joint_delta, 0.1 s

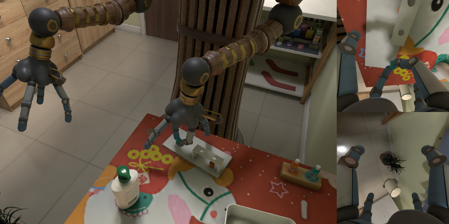R joints 2 4 3 99 0 -73 45, 707 -300 199, 50 -5 -87, 54 -76 35, 195, tips 0 -110 179, 110 0 179, 0 109 179, -110 0 179. L joints -48 -12 25 100 7 -81 -105, 473 113 64, 12 -9 -99, 61 79 0, 13, tips 0 16 178, 118 0 176, 0 -16 178, -119 0 176. Torso joints 598. Base. Camera 1004 375 762, -63 -36 -69, -50 87 0

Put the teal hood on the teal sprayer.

Ri501500501m500500500r499500501 L501495497518496489510488t500489494i497500501m500516490r503500502 B500500500
